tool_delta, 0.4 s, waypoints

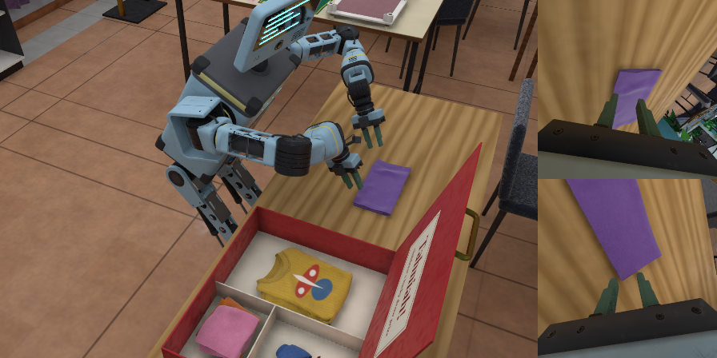R 292 1181 1270, 45 88 -18, 68 -46 -57, 33. L 392 1169 1480, 31 82 -49, 76 -52 -39, 32. Base. Camera 2056, 0 67 74, 100 0 0

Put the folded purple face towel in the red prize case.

R536526485505490553508 L556551433500499514503 B500500500
